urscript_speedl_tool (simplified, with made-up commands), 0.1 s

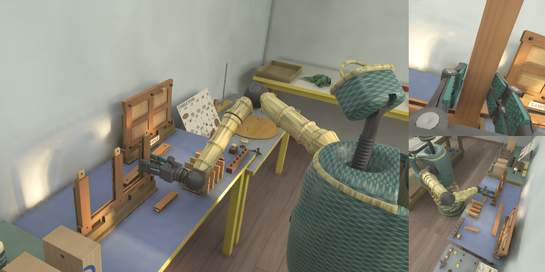R -172 836 1324, -89 -1 46, 46 0 89, 46. Base. Camera 995, 4 46 89, 100 -8 0

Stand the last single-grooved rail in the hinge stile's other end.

speedl(in_tool([0.000, 0.000, 0.000, 0.00, 0.00, 0.00]), a=5)
rq_move(132)
set_base([0.000, 0.000, 0.00])
